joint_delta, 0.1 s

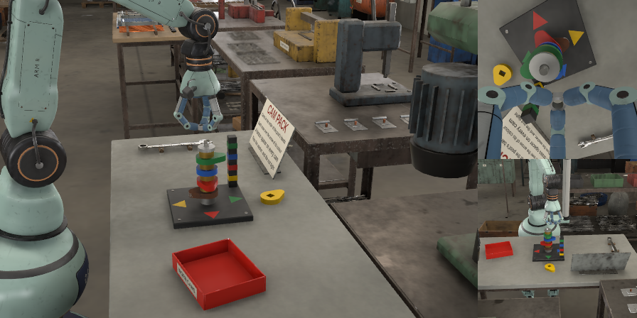R joints -18 -6 114 -5 62 -105, 336 105 197, 1 -1 -100, -58 81 -1, 15, tips 0 -15 132, 13 8 132, -13 8 132. Torso joints 162. Base. Camera 186 -1155 640, 17 91 -38, 98 -19 0

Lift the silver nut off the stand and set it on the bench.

R434524508490474646486t500503498i494498496m506498496
